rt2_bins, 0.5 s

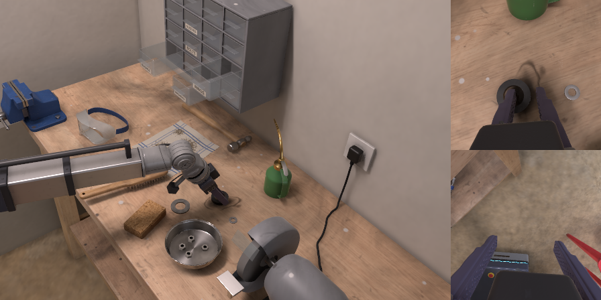R 794 -169 -4, 0 0 -100, 0 -100 0, 80. L 751 511 30, 43 28 -86, 54 -84 0, 28. Camera 811 -403 995, -5 76 -65, 99 11 5

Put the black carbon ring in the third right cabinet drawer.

0 128 128 128 128 128 128 0 129 128 123 121 137 128 166
